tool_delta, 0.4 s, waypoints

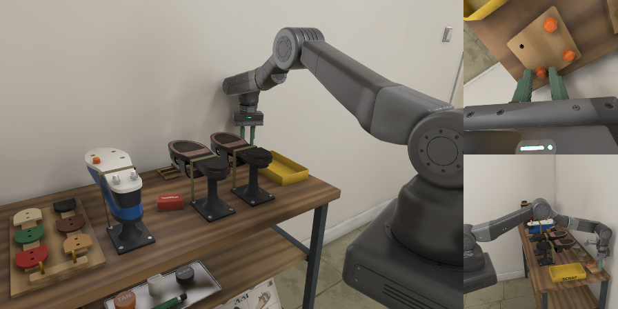R 65 411 1151, 0 100 0, -99 0 -13, 24. Base. Camera 452, 0 37 93, 100 -1 0

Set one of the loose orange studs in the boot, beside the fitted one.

R500500503 B500500500
